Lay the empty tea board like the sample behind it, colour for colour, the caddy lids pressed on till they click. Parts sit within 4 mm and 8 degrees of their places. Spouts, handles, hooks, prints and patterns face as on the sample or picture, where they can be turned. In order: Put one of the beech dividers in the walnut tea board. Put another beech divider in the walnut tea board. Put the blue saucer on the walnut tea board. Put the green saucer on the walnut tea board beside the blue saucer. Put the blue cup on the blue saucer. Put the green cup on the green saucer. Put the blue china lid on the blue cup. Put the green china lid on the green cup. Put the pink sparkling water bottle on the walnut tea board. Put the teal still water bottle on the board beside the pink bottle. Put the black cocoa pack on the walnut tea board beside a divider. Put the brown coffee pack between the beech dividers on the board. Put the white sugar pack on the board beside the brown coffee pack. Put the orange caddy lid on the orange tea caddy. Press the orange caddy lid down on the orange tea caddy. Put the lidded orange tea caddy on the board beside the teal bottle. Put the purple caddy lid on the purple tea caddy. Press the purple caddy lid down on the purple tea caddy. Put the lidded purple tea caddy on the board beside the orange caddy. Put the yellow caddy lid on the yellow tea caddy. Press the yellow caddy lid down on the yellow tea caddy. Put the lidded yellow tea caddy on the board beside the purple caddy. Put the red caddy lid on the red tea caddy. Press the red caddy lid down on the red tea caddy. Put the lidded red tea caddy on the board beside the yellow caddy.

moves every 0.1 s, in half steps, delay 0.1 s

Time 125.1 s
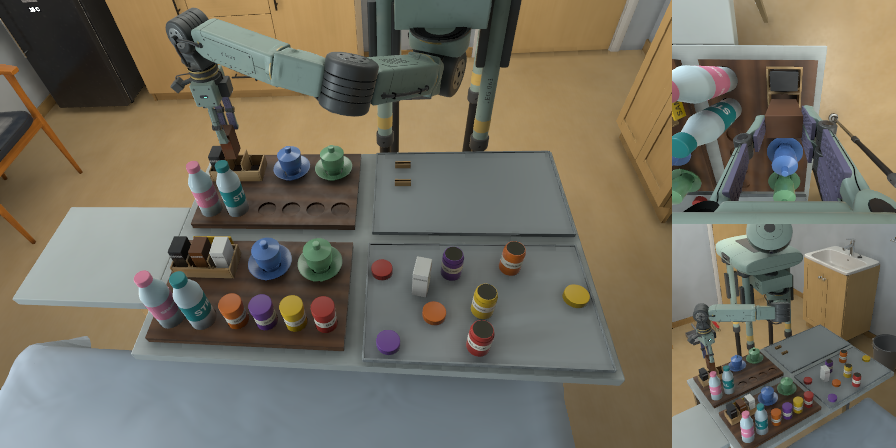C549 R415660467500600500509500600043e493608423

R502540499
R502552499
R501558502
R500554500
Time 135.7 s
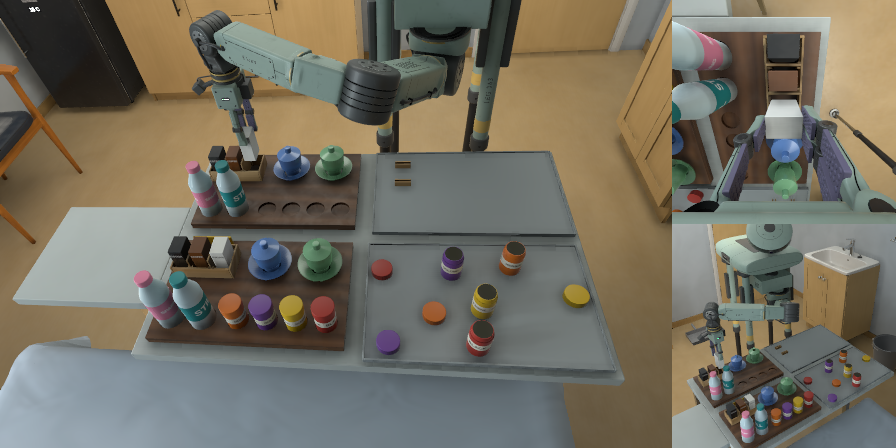C549 R427662466500600500510500599043e502609416

R500550500
R500552500
R500546500
R500534500
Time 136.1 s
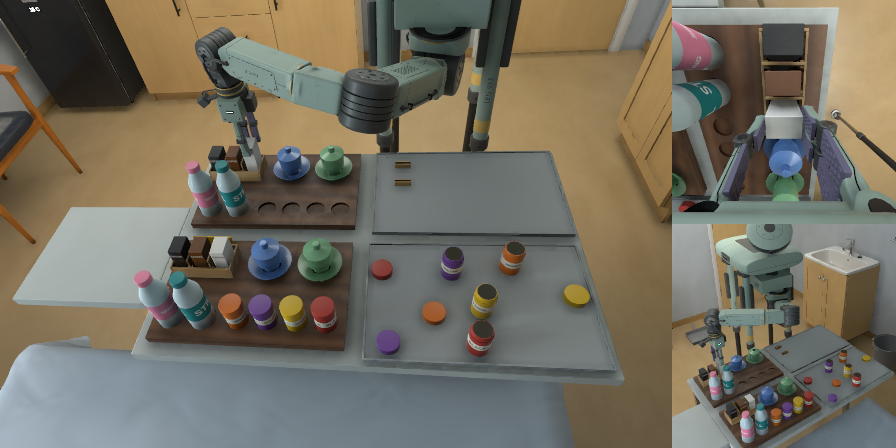C549 R427672466501600500510500599043e501614415

R501522502500500500509
R500508500
hold
hold
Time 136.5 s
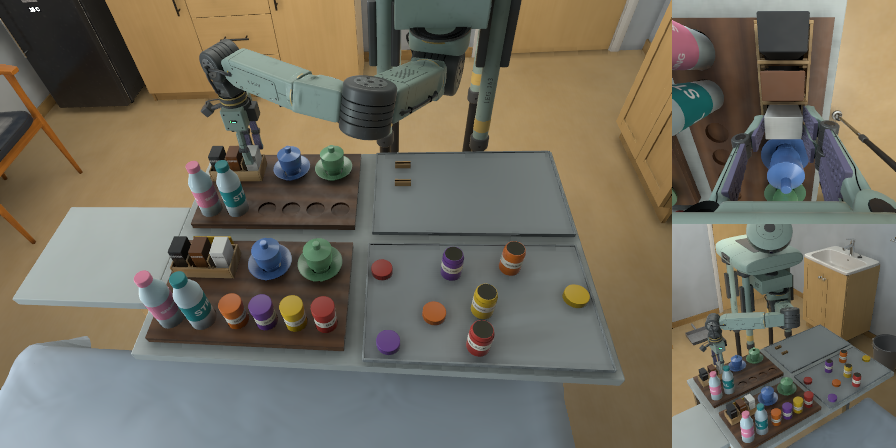C549 R427676466501600500510500599052e501615414

R500498500
R500486500
R502472499
R507448492500504500500
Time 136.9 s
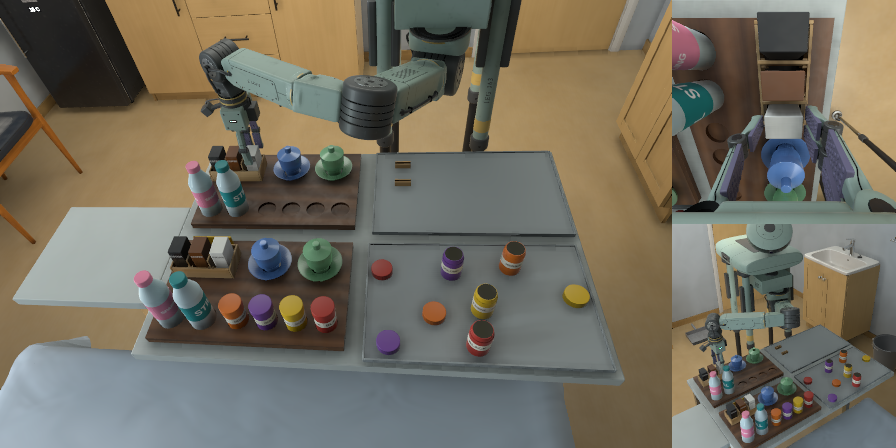C549 R427674466500600500510500599053e501614414

R517432480500508500505
R539436456500518500500
R559454436500526500500
R570474423500530500500
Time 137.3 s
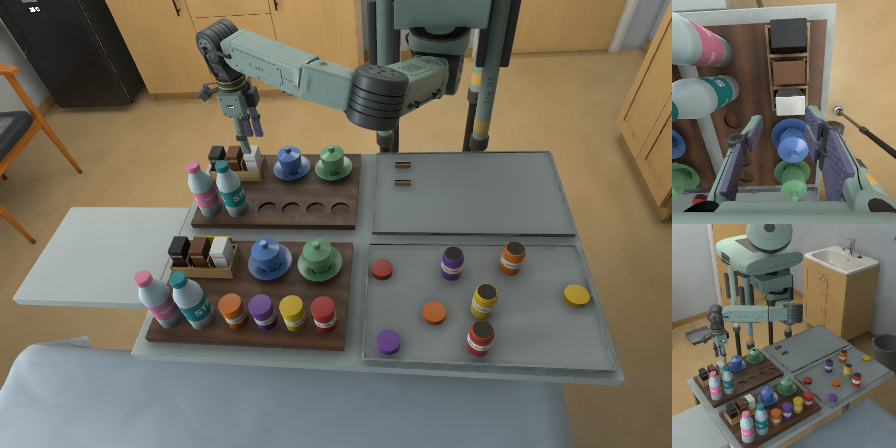C549 R433661459500600500519500598058e512610411

R575486417500534500500e590524460
R575498417500534497500e590534463
R577504415500534497500
R578506414499534498500
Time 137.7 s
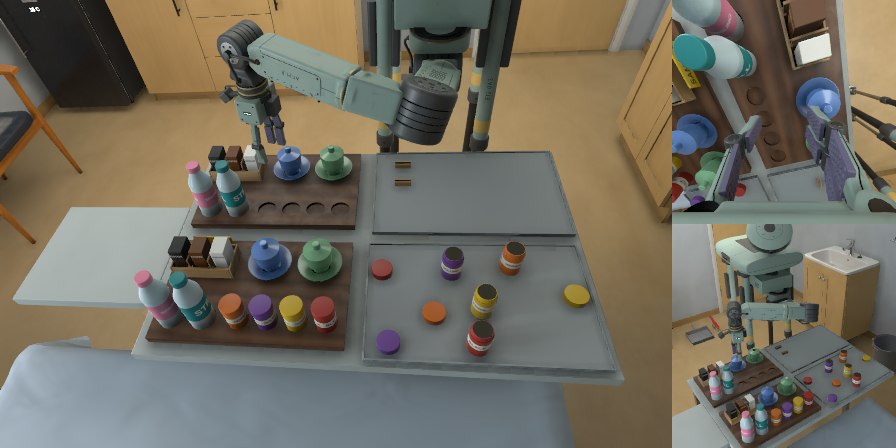C549 R448659442500600500542500591057e531616403

R578508414499536498500e599520486
R575508417500534500500e600506497
R575508419499534498500e597506503
R576506418499534498500e594496512
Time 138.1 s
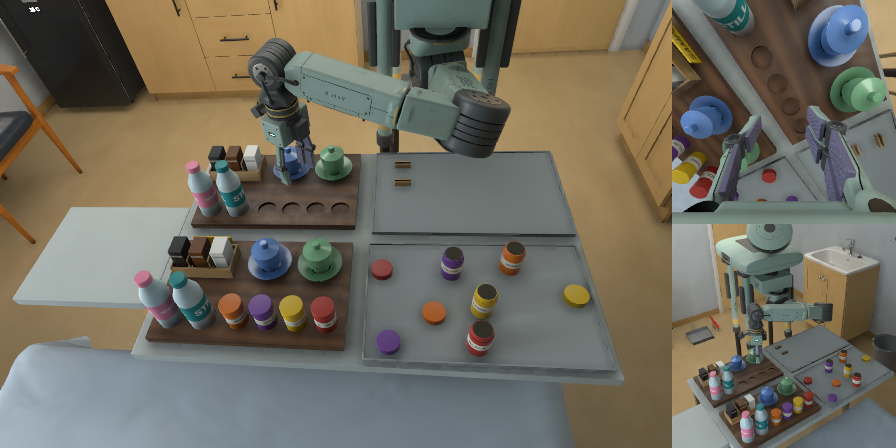C549 R465660424500600500563500577057e553619402

R575506417499534498500e590504513
R577506415500534500500e587500520
R575508417500534500500e580500523
R576510418499534498500e570504523
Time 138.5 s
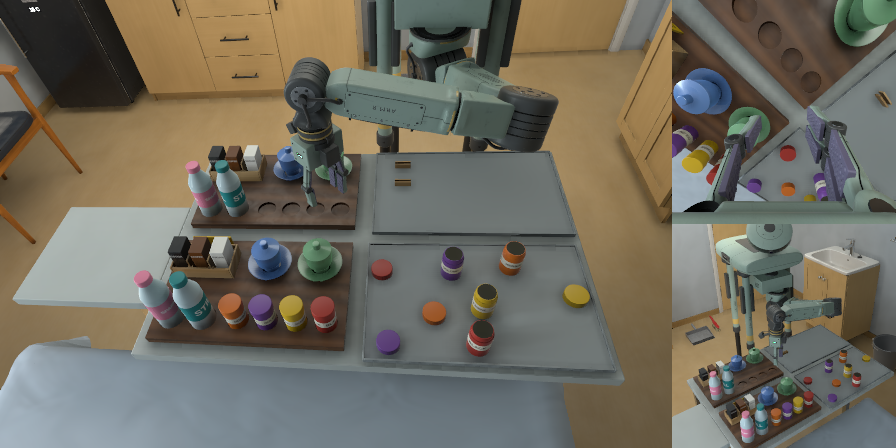C549 R481662407500600500581500559057e572619406

R573510418499534498500e565496527
R575516417499534498500e559500526
R575518417500534500500
R573522421500534500500e543516518
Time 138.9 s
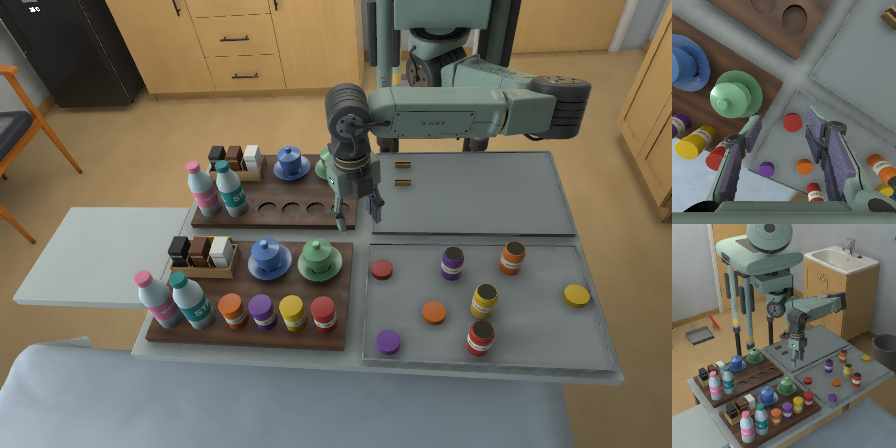C549 R497664389500600500593500537057e584621411

R576524418499534498500e541504522
R576522418499534498500e534504519
R575522419500534500500
R573526418500534500500
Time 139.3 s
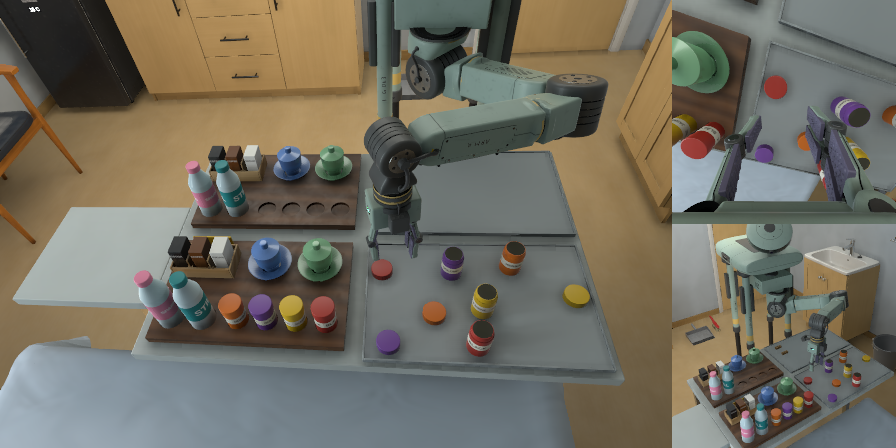C549 R513669372500600501599500514057e592624414

R570530423497532500500
R553546441497526500500
R536560461499518498500
R516556481
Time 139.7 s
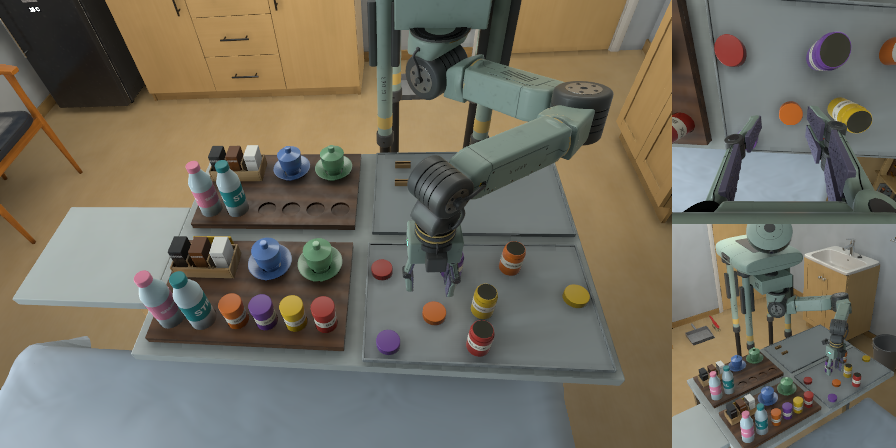C549 R526677358500600501600500493057e595631415

R504538492
R500518500
R498506501
hold
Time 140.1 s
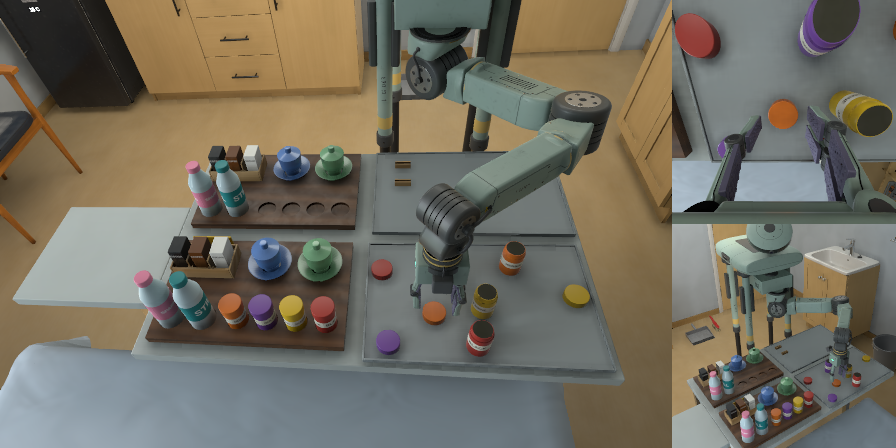C549 R528684356501600501600499491058e595633415

hold
hold
hold
R500500500500504500500
R500500500500508500500
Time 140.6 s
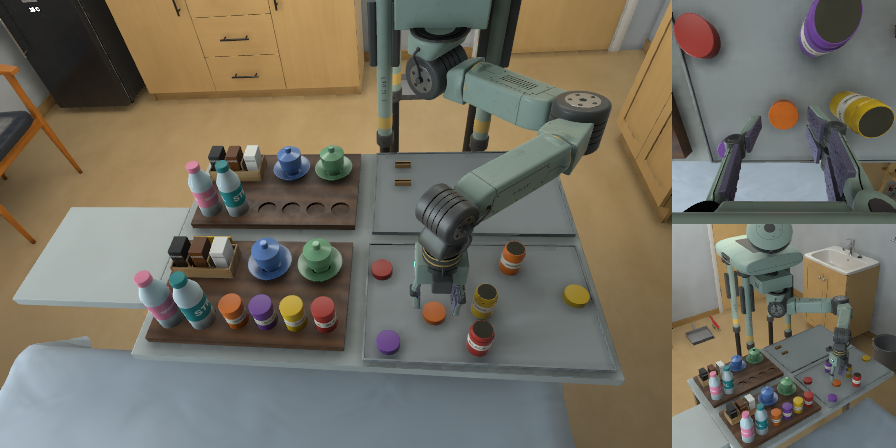C549 R527684356501600500600499491057e595633415

R500500500500512500500
R499500498500518500500
R499502498500520500500
R499502498500520500500
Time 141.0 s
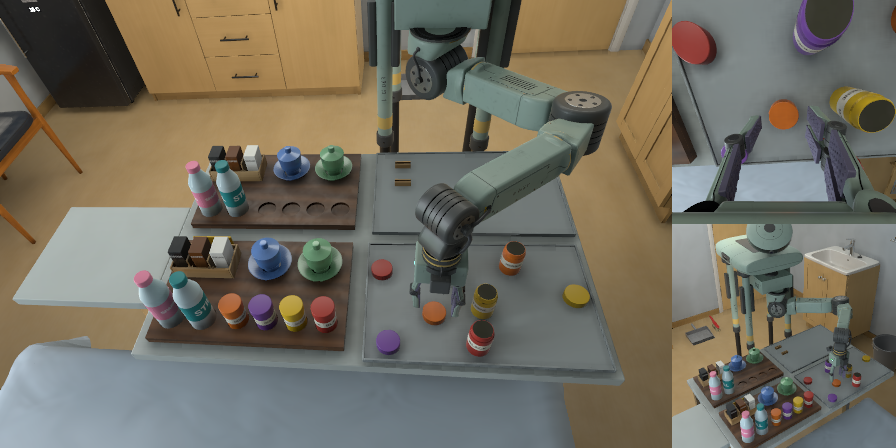C549 R527684356501600500598499480057e595633414

R500500500500516500500
R500500500500510500500
hold
hold
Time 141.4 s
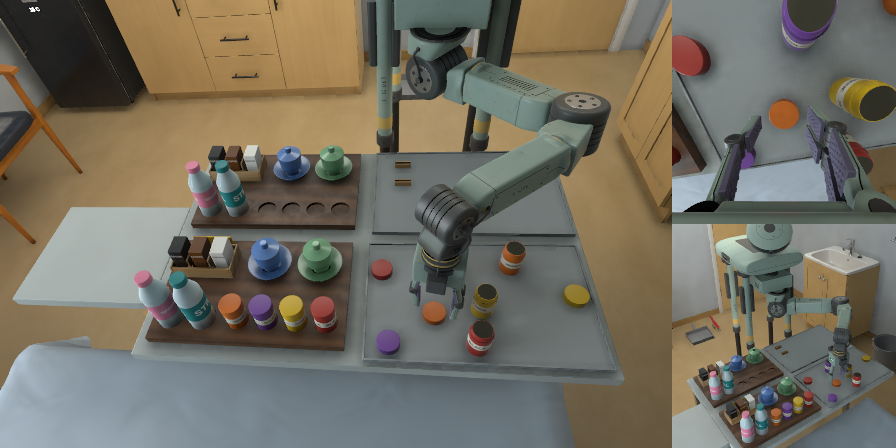C549 R527684356501600500595499470057e595634414

hold
R500506500
R500514500
R501524502
R501532502
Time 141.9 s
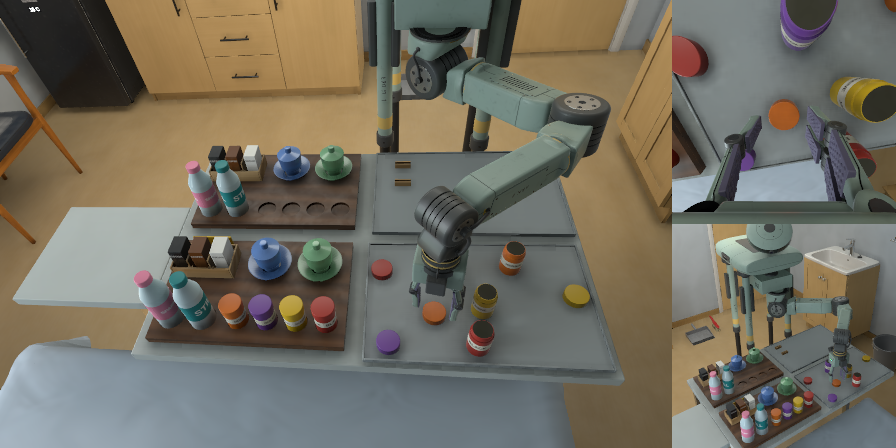C549 R527686356501600500596499470057e595635414

R500528500
R500520500
hold
R500502500
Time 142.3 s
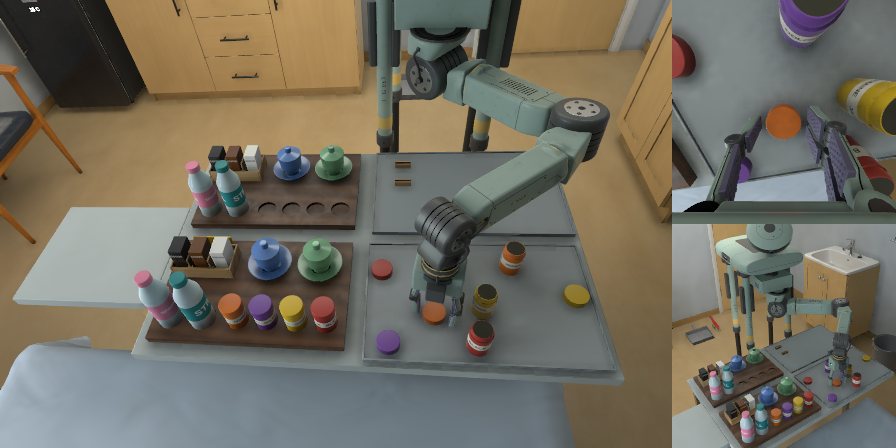C549 R527692356501600500596499470057e596637414

hold
R500500500500500500471
hold
hold
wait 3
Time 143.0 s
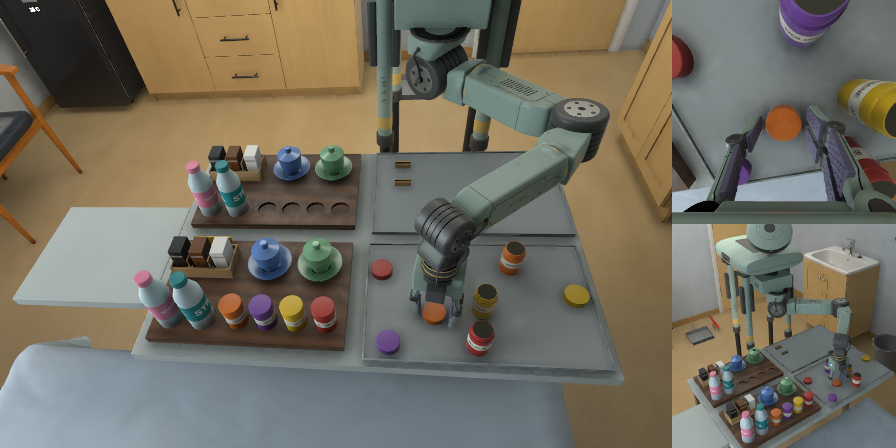C549 R527692356501600500596499471050e596637414

hold
hold
hold
hold
